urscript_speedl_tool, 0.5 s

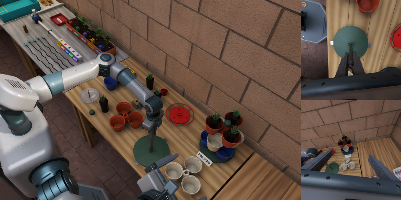R 119 681 287, 57 57 59, 54 29 -79, 128. L 34 1151 732, 0 100 0, 56 0 83, 15. Base. Camera 1340, 2 76 65, 100 -2 0

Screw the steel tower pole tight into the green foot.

speedl(in_tool([0.000, 0.000, 0.000, 0.00, 0.00, 0.00]), a=5) # right
rq_move(0) # right
speedl(in_tool([0.000, 0.000, 0.000, 0.00, 0.01, -1.61]), a=5) # left
rq_move(201) # left
set_base([0.000, 0.000, 0.000])
